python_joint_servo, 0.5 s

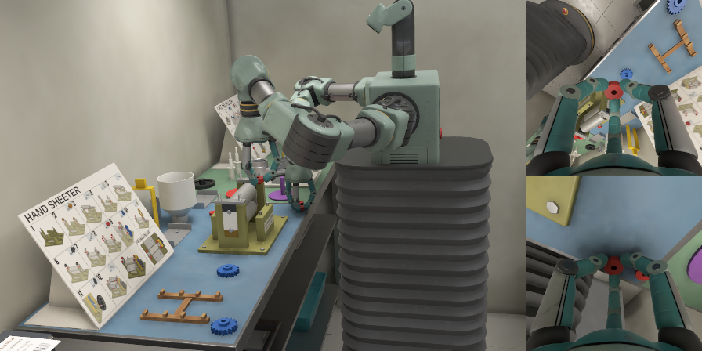R joints 89 35 -113 129 -131 86 -18, 361 -139 17, 1 0 -100, -1 -100 0, 22, tips 0 -19 146, 16 9 147, -17 10 146. L joints 104 73 -76 124 -125 141 76, 345 360 269, 0 0 -100, 25 97 0, 22, tips 0 18 147, 16 -9 146, -18 -10 146. Torso joints 388. Base. Camera -42 1666 669, 26 -92 -28, -96 -26 -7
right.servo_j([1.562, 0.609, -1.977, 2.246, -2.289, 1.499, -0.311])
right.gripper.move(0.022)
right.move_thumb(0.000, -0.019, 0.146)
right.move_index(0.016, 0.009, 0.147)
right.move_middle(-0.017, 0.010, 0.146)
left.servo_j([1.823, 1.267, -1.332, 2.167, -2.182, 2.464, 1.329])
left.gripper.move(0.022)
left.move_thumb(0.000, 0.018, 0.147)
left.move_index(0.016, -0.009, 0.146)
left.move_middle(-0.018, -0.010, 0.146)
torso.move(0.388)
base.move(0.000, 0.000, 0.000)

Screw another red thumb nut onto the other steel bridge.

right.servo_j([1.662, 0.602, -1.947, 2.263, -2.175, 1.519, -0.460])
right.gripper.move(0.007)
right.move_thumb(0.000, -0.007, 0.140)
right.move_index(0.000, 0.000, 0.138)
right.move_middle(-0.002, 0.002, 0.138)
left.servo_j([1.740, 1.168, -1.284, 2.161, -2.182, 2.419, 1.561])
left.gripper.move(0.007)
left.move_thumb(0.000, 0.005, 0.140)
left.move_index(0.001, -0.001, 0.137)
left.move_middle(-0.002, 0.000, 0.138)
